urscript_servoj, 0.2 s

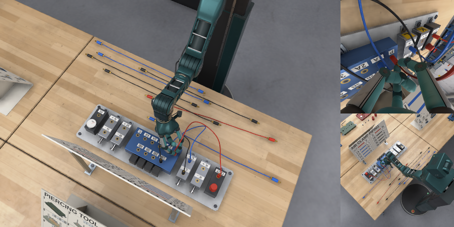R joints -2 31 84 2 -112 -51, 600 98 85, 40 55 -73, 43 59 68, 17, tips 0 29 104, 9 5 153, -9 5 153. Torso joints 690. Base. Camera 975 245 1233, -40 -19 -90, -46 89 2
servoj([-0.0279, 0.5327, 1.4581, 0.0435, -1.9576, -0.8928])
rq_move(227)
set_thumb([0.000, 0.029, 0.104])
set_index([0.009, 0.005, 0.153])
set_middle([-0.009, 0.005, 0.153])
set_torso([0.690])
set_base([0.000, 0.000, 0.0000])

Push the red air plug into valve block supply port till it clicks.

servoj([-0.0283, 0.5318, 1.4601, 0.0431, -1.9597, -0.8937])
rq_move(252)
set_index([-0.003, -0.001, 0.146])
set_middle([0.003, -0.001, 0.146])
set_base([0.000, 0.000, 0.0002])
